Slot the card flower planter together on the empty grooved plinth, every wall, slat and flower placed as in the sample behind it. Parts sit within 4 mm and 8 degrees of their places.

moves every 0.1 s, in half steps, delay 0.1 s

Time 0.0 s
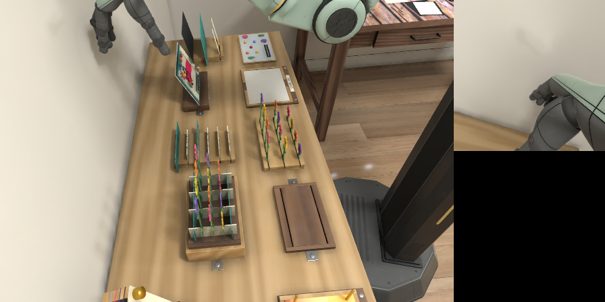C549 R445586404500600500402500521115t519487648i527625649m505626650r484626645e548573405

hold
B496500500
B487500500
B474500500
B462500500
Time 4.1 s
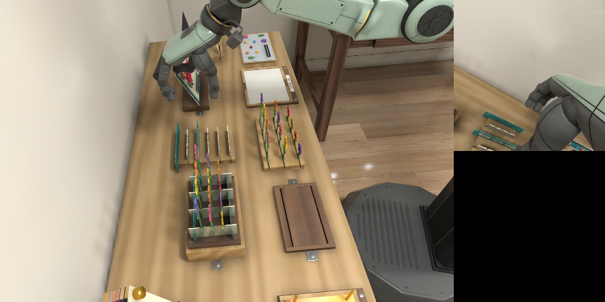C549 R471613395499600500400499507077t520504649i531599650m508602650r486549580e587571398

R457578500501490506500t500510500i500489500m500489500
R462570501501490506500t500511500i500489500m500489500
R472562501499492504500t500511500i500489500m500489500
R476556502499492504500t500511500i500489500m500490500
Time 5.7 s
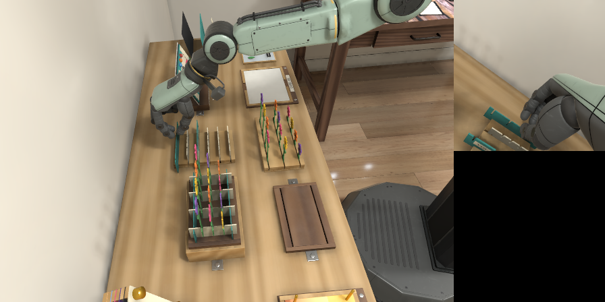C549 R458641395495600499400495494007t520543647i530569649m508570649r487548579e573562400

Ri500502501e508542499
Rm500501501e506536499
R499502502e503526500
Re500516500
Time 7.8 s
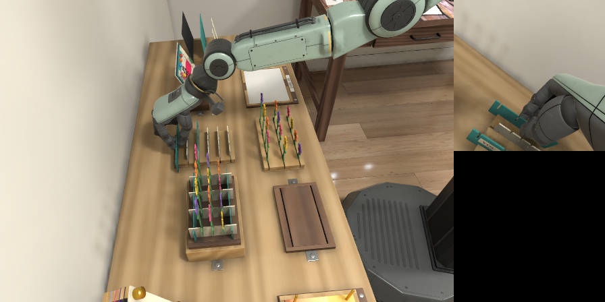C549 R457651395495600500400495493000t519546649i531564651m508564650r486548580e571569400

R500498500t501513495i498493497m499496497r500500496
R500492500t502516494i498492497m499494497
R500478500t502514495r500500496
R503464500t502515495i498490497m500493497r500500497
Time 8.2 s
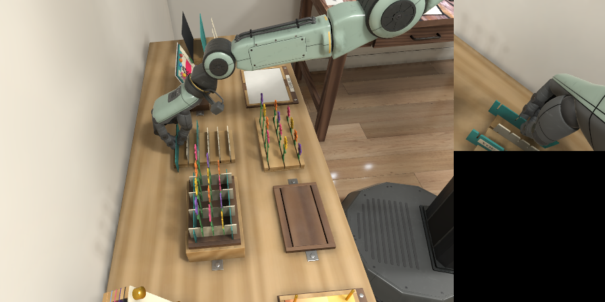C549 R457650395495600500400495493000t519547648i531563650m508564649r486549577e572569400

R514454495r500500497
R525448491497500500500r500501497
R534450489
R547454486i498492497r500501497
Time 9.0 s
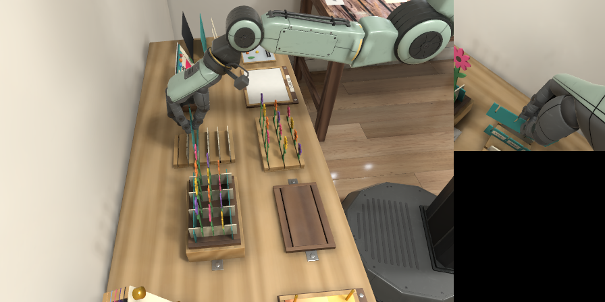C549 R471631390494600498400494494000t519547649i531562651m509564650r486550569e590584398

R586474458r500501499
R585484449497500498500
R581496439497500498500
R574506434497500498500
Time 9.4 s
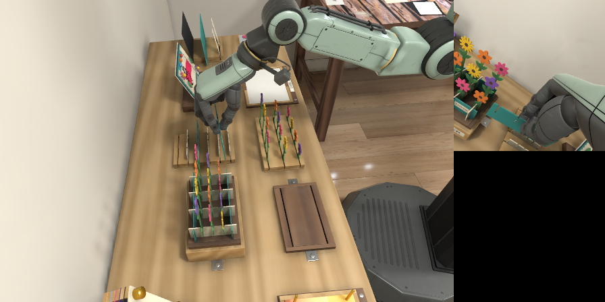C549 R490625381494600496400494494000t519547649i531562651m509564650r486551568e605593396

R570514430497500498500
R566522425496498499500
R562528424496498499500
R559532424497500498500
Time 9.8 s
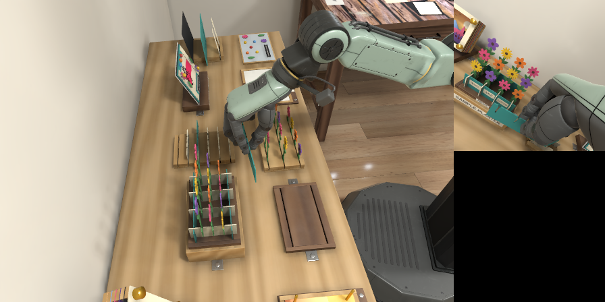C549 R505627365494600494400494494000t519547649i531562651m509564650r486551568e619597393

R556536425496500499500
R552542426496500499500
R550548432
R541550443496500499500
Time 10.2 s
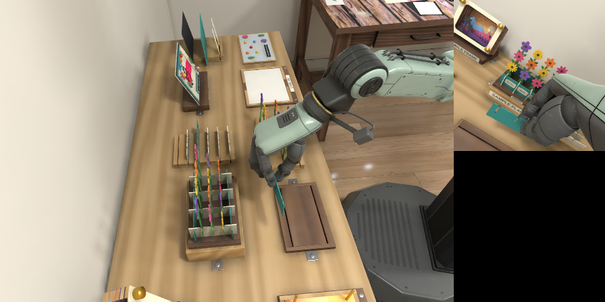C549 R518635349495599491400494494000t519547649i531562651m509564650r486551568e628599391

R528548464
R513538483
R505520494
hold
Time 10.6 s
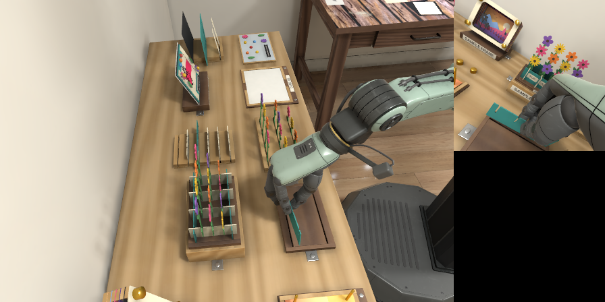C549 R524645340495599490400495494000t519547649i531562651m509564650r486551568e633600391

hold
R502502501498508503500
R502506501495516506500
R502506501498512506500
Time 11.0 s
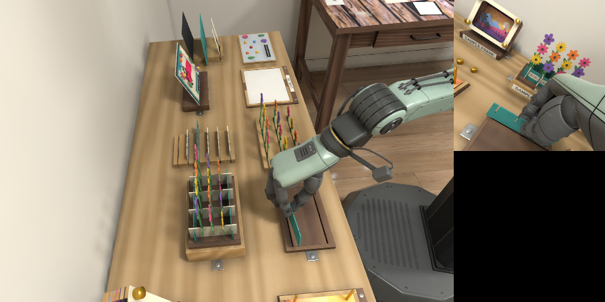C549 R524646340494599489400494497000t519547649i531562651m509564650r486551568e633600392

R499504502
R496504502
R492502507
R491500508t503516494
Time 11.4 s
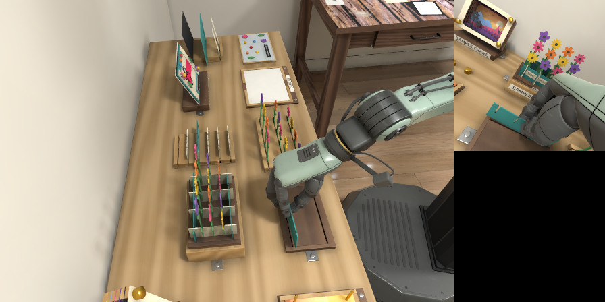C549 R524647340491599488400491502000t519547649i531562651m509564650r486551568e634600392

R493500509
R497502510
R501502508503502500500
R504504505507500501500
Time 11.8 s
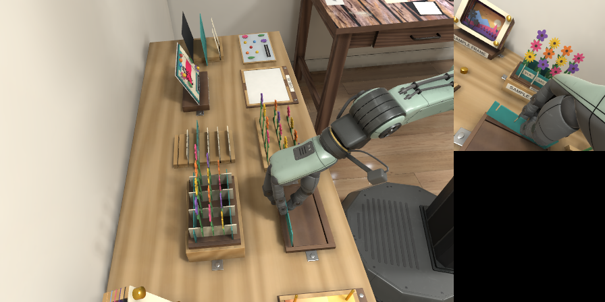C549 R523648342491599488400491502000t520547648i531562651m509564650r486551568e634600392

R506506502509500502500
R504510498512500501500
R502510494513500500500
R501510496508500499500
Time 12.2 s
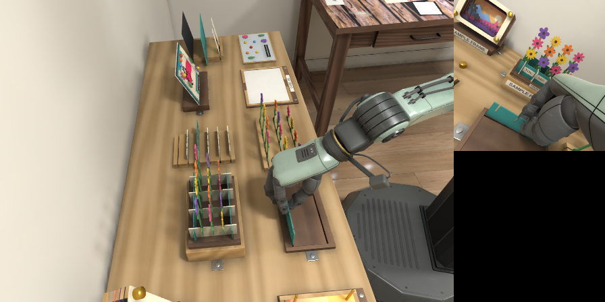C549 R523649342490599495400490502000t520547648i531562651m509564650r486551568e634600392

R500508497
R501508498
R501506498
hold
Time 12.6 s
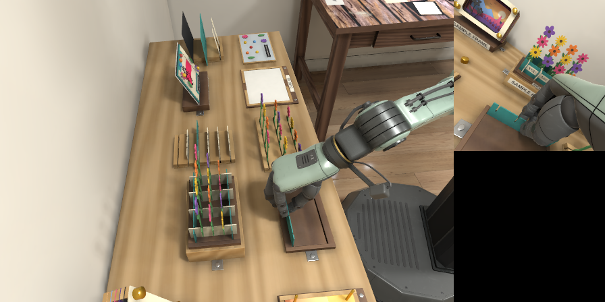C549 R523651342491600499400491501000t520547648i531562651m509564650r486551568e633600391

hold
Rt501508497i499496498m499497498
R500498500t501500500i500500501m500499500
Rt500499500m500501500
Ri500501500
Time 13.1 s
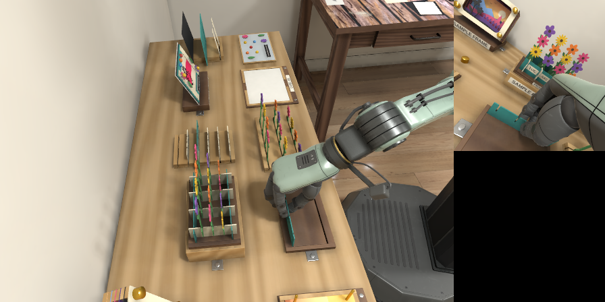C549 R524651342491600499400491501000t520546648i532563650m508564650r486551568e633600391

Ri500501500m500501500
Rt500499500i500502500m500501500
Rt500495500i500505500m500506500r500500501
R500484500t500492500i500510501m500507500r500498505
R500464500t500495500i499507500m500505500r500499506
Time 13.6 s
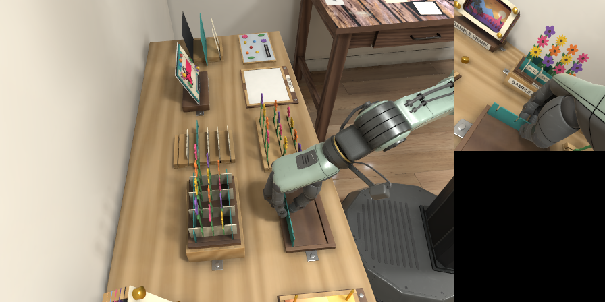C549 R524650342491600498400491501007t519542649i532567651m509569650r486551568e633600391

R486450515t500499500i499504499r500499506
R471444534501498498500t500502500r500499506
R454454553r500499505
R440470567501498498500r500499504
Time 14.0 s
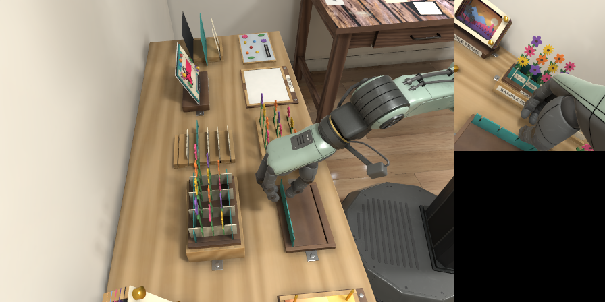C549 R519639346491600499400491500014t519540649i531572650m509572650r486549577e631600390

R431482576501496498500
R431488576
R431492576500498500500
R432494574501498498500
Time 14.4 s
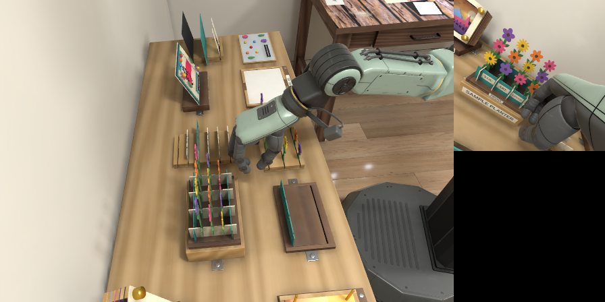C549 R505636363492600499400492498013t519540649i531573650m509572650r486549579e622598391

R428496573501498498500
R426500572502498501500
R426504569502498501500
R427508568500496500500
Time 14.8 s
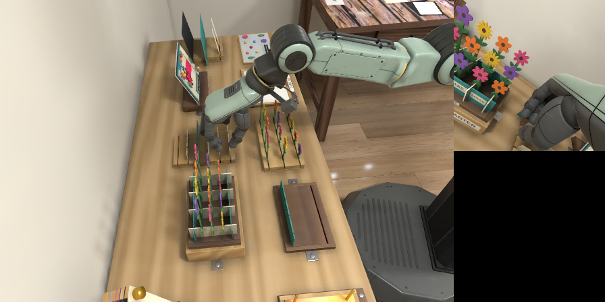C549 R489636379494600499400494496013t519540649i531573650m509572650r486549579e609594394

R427516565
R429526562503498500500
R448534544
R472536524
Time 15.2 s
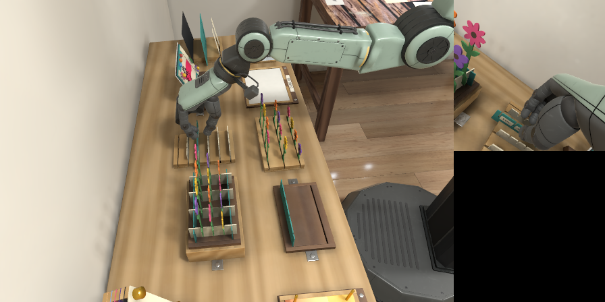C549 R473640393495600500400495494013t519540649i531573650m509572650r486549579e593586399

R490526510
R499508502
hold
R501502498500498500500
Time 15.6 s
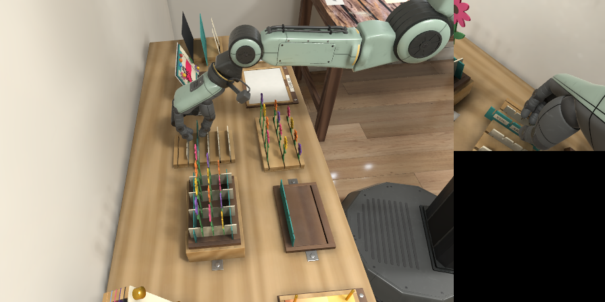C549 R471644396495600500400495494013t519540649i531573650m509572650r486549579e589584400

hold
R500500500500500500500
hold
R501506498
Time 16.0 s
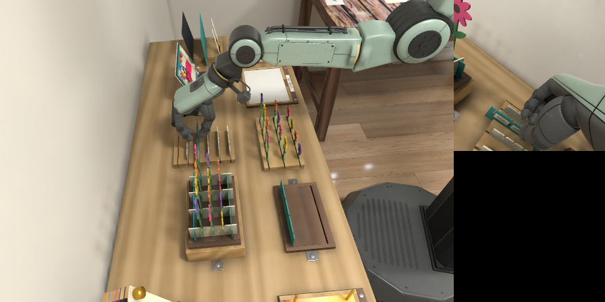C549 R471644396495600500400495493013t519540649i531573650m509572650r486549579e589584400

R501512498
R500520500
R500526500t500501500m500498500
R500522500t500504500i500496500m500495500
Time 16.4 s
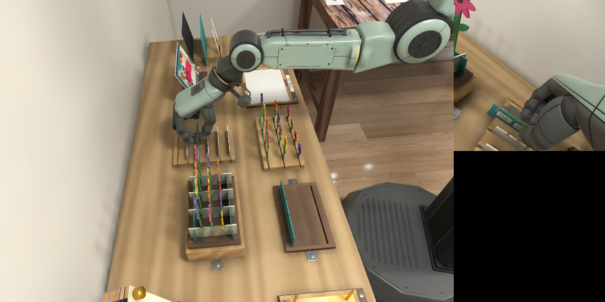C549 R471648395495600500400495493013t519540649i531573650m509572650r486549579e589584400

R500516500t500505500m500494500
R500508500t500505500i500495500m500494500
Rt500504500i500495500m500494500
Rt500504500i500495500
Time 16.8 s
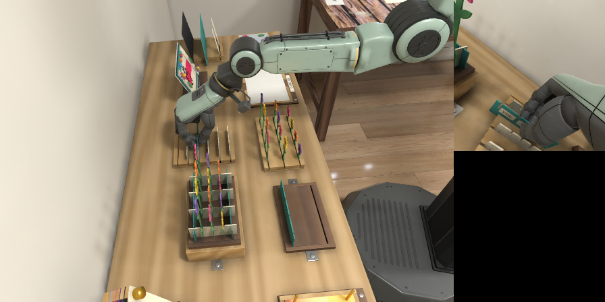C549 R471651395495600500400495493002t519545649i531568650m509565650r486549579e589583400

Rt500499500i500495500m499499499
Rt500505498i500499499m499497498
R500498500t501511496i499497498m499494497r500500497
R500494500t502517494i498496497m499492496
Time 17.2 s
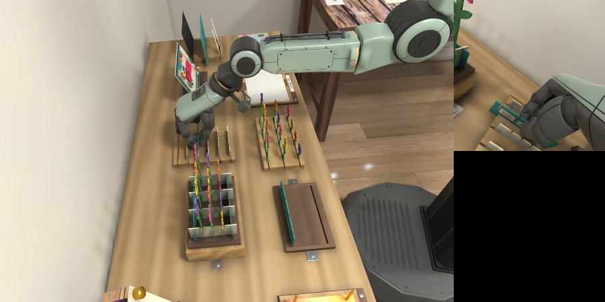C549 R471651395495600500400495493000t519546649i531564650m508564650r486549579e589584400

R500480500t502515495i498495498r500500496
R502464501i499495498r500500497
R506440495m500492496r500500497
R517420485498500499500i499494498r500500497
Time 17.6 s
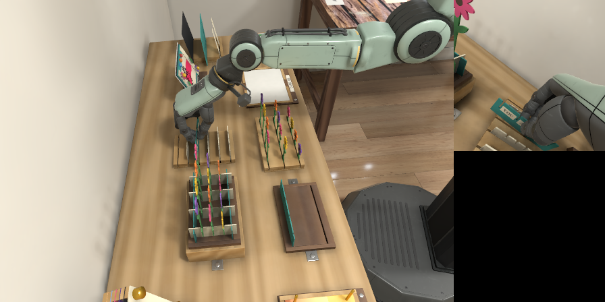C549 R471645395495600500400495493000t519548648i530565649m508563650r487549575e590584400

R535418469496500499500r500501497
R554428453
R568446442r500501497
R574462434497500498500
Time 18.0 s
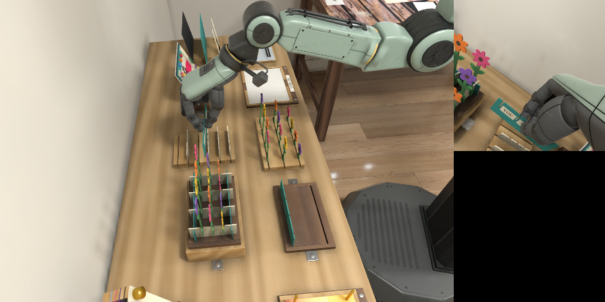C549 R480628387494600498400494493000t520548648i530565649m509563650r486550571e596588398

R580476430r500501497
R581484429496500499500
R581492429
R582498430497498498500
